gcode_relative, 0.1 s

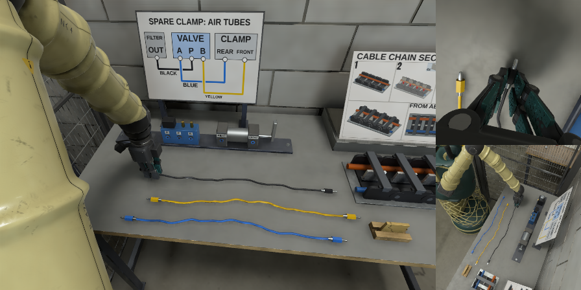R 670 -105 39, 1 0 -100, 97 -25 1, 14. Camera 161 -316 651, 71 -2 -70, -5 -100 -3

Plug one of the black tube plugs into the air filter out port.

G91 G1 X4.3 Y5.7 Z11.8 A-0.2 B-0.2 C-7.6 S0.4
